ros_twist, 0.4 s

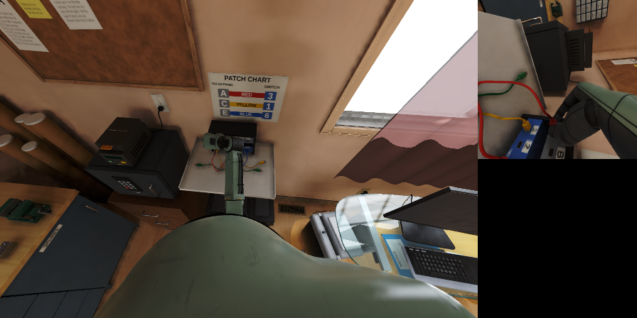R 735 -48 140, 69 -22 -69, 36 93 6, 1, tips 20 42 149, 21 71 150, 8 54 75, -14 52 67. Head -15 54. Camera 101 -19 826, 57 -16 -81, -26 -96 0

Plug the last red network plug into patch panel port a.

twist: {linear: {x: 0.024, y: -0.011, z: -0.001}, angular: {x: -0.03, y: -0.02, z: -0.02}}
gripper: {position: 0.000}
thumb: {thumb_x: 0.000, thumb_y: 0.000, thumb_z: 0.000}
index: {index_x: 0.000, index_y: 0.000, index_z: 0.000}
middle: {middle_x: 0.000, middle_y: 0.000, middle_z: 0.000}
ring: {ring_x: 0.000, ring_y: 0.000, ring_z: 0.000}
head: {pan: 0.00, tilt: 0.00}
